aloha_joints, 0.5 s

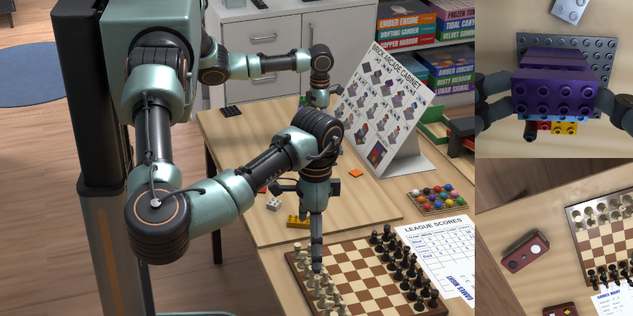R joints -3 72 133 74 -100 -49, 350 -359 325, 0 0 -100, 0 100 0, 126, tips 0 -75 146, 12 74 147, -12 74 147. L joints 8 31 86 31 -94 107, 454 425 108, 0 -1 -100, 32 -95 1, 57, tips 0 38 139, 12 -37 139, -12 -37 138. Torso joints 767. Base. Camera 232 -1289 1107, -2 84 -54, 100 0 -3
[0.135, 0.534, 1.494, 0.541, -1.642, 1.863, 0.46, 0.000, 0.038, 0.139, 0.012, -0.037, 0.139, -0.012, -0.037, 0.138, -0.061, 1.257, 2.321, 1.298, -1.737, -0.853, 1.00, 0.000, -0.075, 0.146, 0.012, 0.074, 0.147, -0.012, 0.074, 0.147, 0.767, 0.000, 0.000, 0.000]

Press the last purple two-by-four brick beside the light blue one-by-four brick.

[0.134, 0.507, 1.447, 0.508, -1.594, 1.841, 0.34, 0.000, 0.016, 0.132, 0.012, -0.021, 0.134, -0.012, -0.021, 0.134, -0.048, 1.229, 2.318, 1.285, -1.765, -0.859, 1.00, 0.000, -0.075, 0.146, 0.012, 0.074, 0.147, -0.012, 0.074, 0.147, 0.767, 0.000, 0.000, 0.000]
